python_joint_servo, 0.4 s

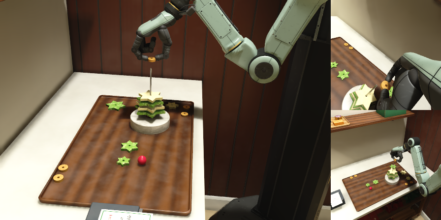R joints 60 13 124 16 -102 -9, 395 -385 238, 6 7 -100, 76 -65 0, 10, tips 22 35 128, 24 75 131, 8 52 85, -14 49 75. Torso joints 735. Base. Camera 1125 385 624, -64 -61 -47, -70 71 4
arm.servo_j([1.043, 0.224, 2.166, 0.274, -1.781, -0.158])
arm.gripper.move(0.010)
arm.move_thumb(0.022, 0.035, 0.128)
arm.move_index(0.024, 0.075, 0.131)
arm.move_middle(0.008, 0.052, 0.085)
arm.move_ring(-0.014, 0.049, 0.075)
torso.move(0.735)
base.move(0.000, 0.000, 0.000)

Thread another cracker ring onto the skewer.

arm.servo_j([1.017, 0.216, 2.169, 0.256, -1.770, -0.142])
arm.gripper.move(0.009)
arm.move_index(0.024, 0.073, 0.130)
arm.move_middle(0.008, 0.052, 0.086)
arm.move_ring(-0.014, 0.049, 0.076)
